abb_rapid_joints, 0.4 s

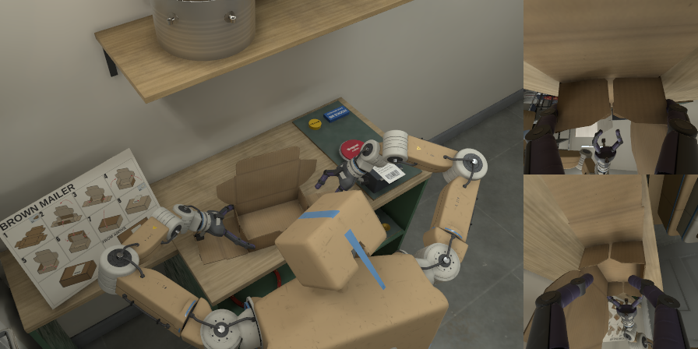R joints 117 48 -91 112 -60 20 0, 431 -148 118, 20 56 -80, -96 26 -6, 52, tips 0 -34 146, 0 34 147. L joints 109 47 -116 102 -21 30 -18, 441 107 43, 3 -81 -58, 100 2 3, 126, tips 0 83 141, 0 -78 143. Torso joints 328. Base. Camera -385 334 1269, 62 -22 -75, -32 -95 0
T_ROB_R: MoveAbsJ [117.3,47.9,-90.7,112.4,-60.2,20.1,0.4], vmax, fine, tool0;
T_ROB_R: g_MoveTo 51.6;
T_ROB_R: Set_thumb [0.0,-34.1,145.6];
T_ROB_R: Set_index [0.0,34.0,147.0];
T_ROB_L: MoveAbsJ [109.0,46.6,-115.7,102.1,-20.8,30.1,-17.6], vmax, fine, tool0;
T_ROB_L: g_MoveTo 126.1;
T_ROB_L: Set_thumb [0.0,82.6,141.0];
T_ROB_L: Set_index [0.0,-78.4,143.2];
Set_torso [328.4];
Set_base [0.0,0.0,0.0];

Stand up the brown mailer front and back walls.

T_ROB_R: MoveAbsJ [118.4,61.6,-93.0,110.2,-65.0,25.1,-13.1], vmax, fine, tool0;
T_ROB_R: g_MoveTo 51.8;
T_ROB_R: Set_thumb [0.0,-33.5,145.6];
T_ROB_R: Set_index [0.0,34.1,146.9];
T_ROB_L: MoveAbsJ [108.3,46.0,-115.7,100.6,-21.1,31.6,-17.1], vmax, fine, tool0;
T_ROB_L: Set_thumb [0.0,56.6,150.0];
T_ROB_L: Set_index [0.0,-35.4,152.2];
Set_base [0.0,0.2,0.0];
